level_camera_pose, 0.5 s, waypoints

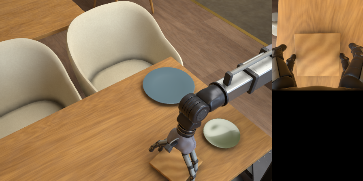R 127 938 552, -18 96 -20, -73 0 68, 126, tips 19 -88 137, 18 89 137, -18 73 146, -18 -74 146. Camera 972, 0 72 69, 100 0 0
R532735388482596480427500568126t500500500i500500500m500500500r500500500

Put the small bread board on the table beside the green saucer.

R532738388482596481426499567126m500485504r500515504
